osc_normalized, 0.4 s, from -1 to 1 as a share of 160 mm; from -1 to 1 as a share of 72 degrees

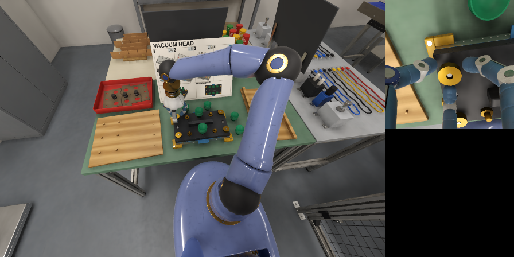R 456 154 66, 0 0 -100, -63 -78 0, 36, tips 0 -26 146, 23 13 147, -23 13 147. Base. Head -9 57. Camera 9 141 636, 53 -8 -84, -15 -99 0

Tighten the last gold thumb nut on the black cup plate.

[0.001, 0.002, 0.000, 0.000, 0.000, 0.000, 0.68, 0.000, 0.037, -0.001, -0.036, -0.022, 0.000, 0.028, -0.016, 0.000, 0.000, 0.000, 0.000, 0.000, 0.000]
